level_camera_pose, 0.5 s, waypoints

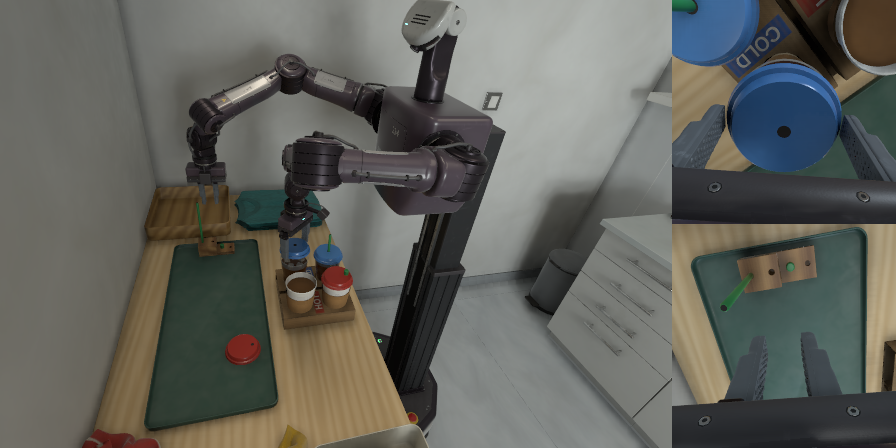R -349 601 1001, 1 100 0, 98 -1 18, 27. L -65 664 872, 0 100 0, -50 0 -86, 92. Base. Camera 838, 5 55 83, 100 -9 0
R413650500501600500598499518027 L484666468500600500450500414092 B500500500

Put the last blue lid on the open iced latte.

R399648506500600500599500516027 L484666468500600500450500414090
